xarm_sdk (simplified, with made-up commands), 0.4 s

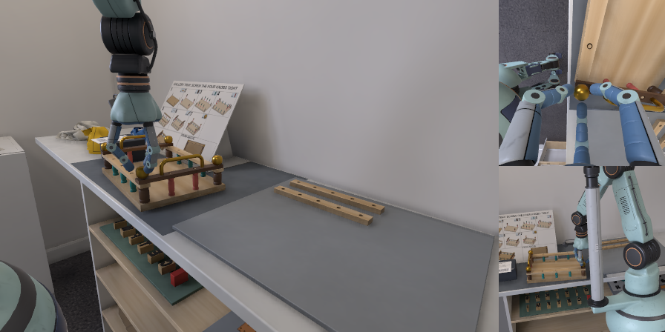R 286 200 104, 1 0 -100, 91 -42 1, 30, tips 0 -22 146, 20 11 147, -20 12 147. Base. Camera 33 -362 284, 69 66 -30, 70 -71 3
arm.set_servo_cartesian([286.1, 199.7, 103.9, 179.4, -0.3, 65.0])
arm.set_gripper_position(178)
arm.move_thumb(0.0, -22.5, 146.4)
arm.move_index(20.1, 11.4, 146.6)
arm.move_middle(-20.0, 11.6, 146.7)
base.move(0.0, 0.0, 0.0)

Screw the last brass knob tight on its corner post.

arm.set_servo_cartesian([286.1, 199.9, 103.7, 179.2, 0.3, 116.8])
arm.set_gripper_position(180)
arm.move_thumb(0.0, -21.8, 146.2)
arm.move_index(20.3, 11.7, 146.9)
arm.move_middle(-20.2, 11.5, 147.0)
base.move(-0.2, -0.2, 0.0)
